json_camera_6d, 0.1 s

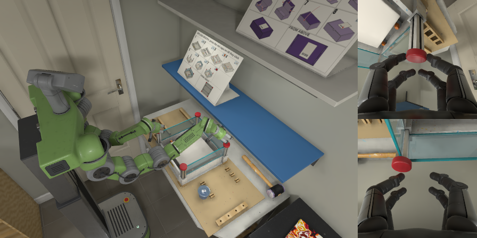R 292 105 1337, 57 29 77, -51 -60 61, 52, tips 18 -33 147, 18 34 147, -18 34 147, -18 -34 146. L -140 59 1411, 17 8 98, -96 -18 19, 38, tips 19 24 147, 18 -30 147, -18 -11 142, -18 10 143. Base. Camera 1240, 0 -71 -70
{"right": {"position": [0.292, 0.105, 1.337], "rotation": [-0.639, 0.743, 0.198, -0.511, -0.603, 0.613], "gripper": 0.052, "thumb": [0.018, -0.033, 0.147], "index": [0.018, 0.034, 0.147], "middle": [-0.018, 0.034, 0.147], "ring": [-0.018, -0.034, 0.146]}, "left": {"position": [-0.140, 0.059, 1.411], "rotation": [-0.196, 0.980, -0.044, -0.965, -0.185, 0.187], "gripper": 0.038, "thumb": [0.019, 0.024, 0.147], "index": [0.018, -0.030, 0.147], "middle": [-0.018, -0.011, 0.142], "ring": [-0.018, 0.010, 0.143]}, "base": [0.000, 0.000, 0.000]}

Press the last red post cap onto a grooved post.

{"right": {"position": [0.292, 0.105, 1.336], "rotation": [-0.639, 0.744, 0.198, -0.511, -0.602, 0.614], "gripper": 0.051, "thumb": [0.018, -0.034, 0.147], "index": [0.018, 0.034, 0.146], "middle": [-0.018, 0.034, 0.147], "ring": [-0.018, -0.033, 0.146]}, "left": {"position": [-0.140, 0.050, 1.403], "rotation": [-0.196, 0.980, -0.044, -0.965, -0.185, 0.186], "gripper": 0.023, "thumb": [0.019, 0.014, 0.144], "index": [0.019, -0.011, 0.143], "middle": [-0.018, -0.011, 0.143], "ring": [-0.018, 0.010, 0.143]}, "base": [0.000, 0.000, 0.000]}
